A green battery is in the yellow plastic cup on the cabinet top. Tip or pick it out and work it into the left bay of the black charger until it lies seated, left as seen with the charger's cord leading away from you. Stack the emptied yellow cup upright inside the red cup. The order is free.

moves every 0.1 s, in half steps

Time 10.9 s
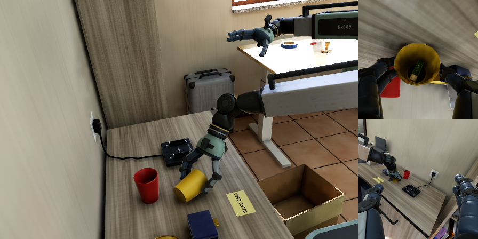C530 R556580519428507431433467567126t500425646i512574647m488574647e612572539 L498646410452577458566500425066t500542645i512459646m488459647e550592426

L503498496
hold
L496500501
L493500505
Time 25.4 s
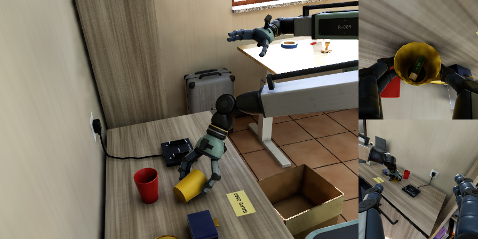C530 R556580519428507431433467567126t500425646i512574647m488574647e612572539 L498646409452577458566500425066t500542645i512459646m488459647e549592425

hold
hold
hold
L507500493
L513500492
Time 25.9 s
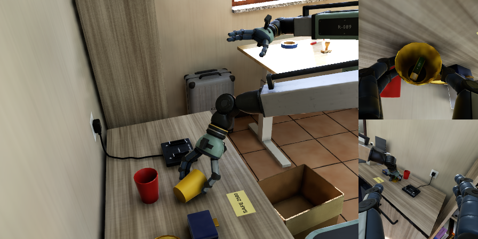C530 R556580519428507431433467567126t500425646i512574647m488574647e612572539 L498646410452577458566500425066t500542645i512459646m488459647e549592426

L504500503
L490498515
L495498507
L507498491
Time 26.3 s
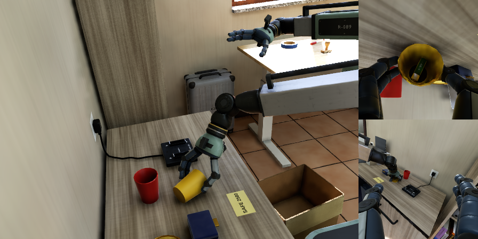C530 R556580519428507431433467567126t500425646i512574647m488574647e612572539 L497646411452577458567500425066t500542645i512459646m488459647e549592427

L503498494
L493498505
L496498501
L507498491
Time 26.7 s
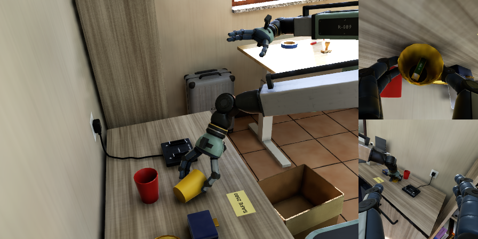C530 R556580519428507431433467567126t500425646i512574647m488574647e612572539 L498646410452577458567500425066t500542645i512459646m488459647e549592427

L503498494
L493500507
L496500501
L507500491
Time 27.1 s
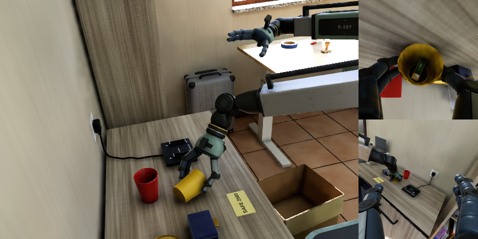C530 R556580519428507431433467567126t500425646i512574647m488574647e612572539 L498646410452577458567500425066t500542645i512459646m488459647e549592427

L503498494
L493498507
L496498501
L507498491
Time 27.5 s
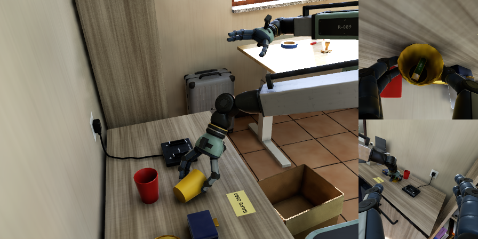C530 R556580519428507431433467567126t500425646i512574647m488574647e612572539 L497646410452577458567500425066t500542645i512459646m488459647e549592427

L503498494
L493498507
L496500501
L507500491
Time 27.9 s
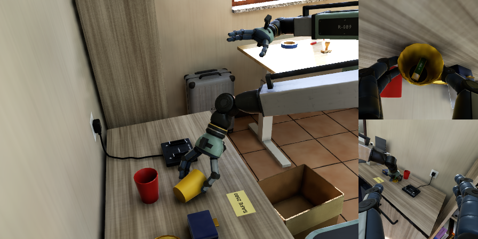C530 R556580519428507431433467567126t500425646i512574647m488574647e612572539 L497646411452577458566500425066t500542645i512459646m488459647e549592427

L505498495
L493498507
L495498503
L505498493
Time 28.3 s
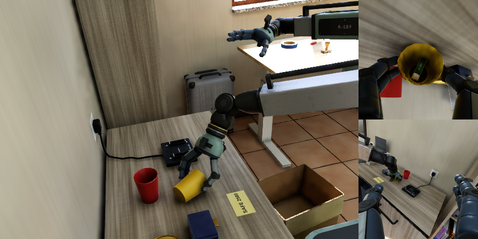C530 R556580519428507431433467567126t500425646i512574647m488574647e612572539 L497646411452577458566500425066t500542645i512459646m488459647e549592427

L508498489
L503498496
L498500502
hold
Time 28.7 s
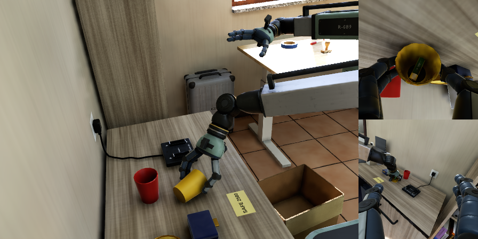C530 R556580519428507431433467567126t500425646i512574647m488574647e612572539 L498646410452577458566500425066t500542645i512459646m488459647e549592426

hold
hold
Lt500494500i500506500m500506500
Lt500488500i500512500m500512500
Lt500488500i500512500m500512500
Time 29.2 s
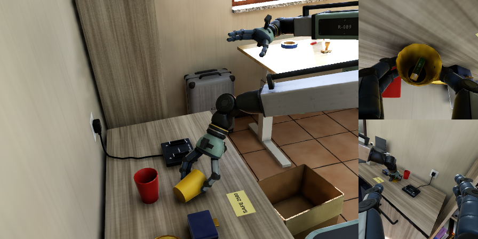C530 R556580519428507431433467567126t500425646i512574647m488574647e612572539 L498646410452577458566500425056t500537646i512463647m488464647e549592426

Lt500498500i500502500m500501500
Lt500494499i500504499m500502499
Lt500489497i500507498m500505498
L498498498502500500500t500489498m500506499
L500496498511498510500t500488498i500510499m500509499
L503496496522498519500i500511499
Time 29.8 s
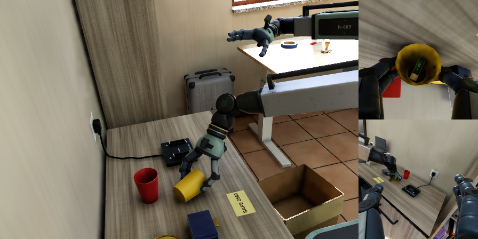C530 R556580519428507431433467567126t500425646i512574647m488574647e612572539 L498646410452577459567502425056t500536645i512463646m488464646e550592426

L505496495529498526500
L505498495532498531500
L503498494534498531500
L505500497532498531500
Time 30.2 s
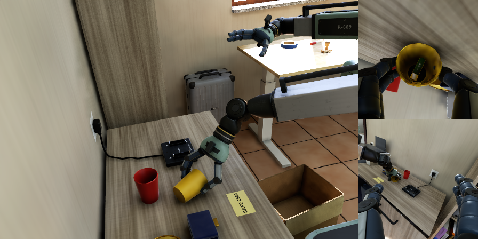C530 R556580519428507431433467567126t500425646i512574647m488574647e612572539 L498645410442575469566521428056t500537645i512464647m488465647e557593419

L506500499518498531500
L508498503500500530500
L509496507486500528500
L511498510478500527500
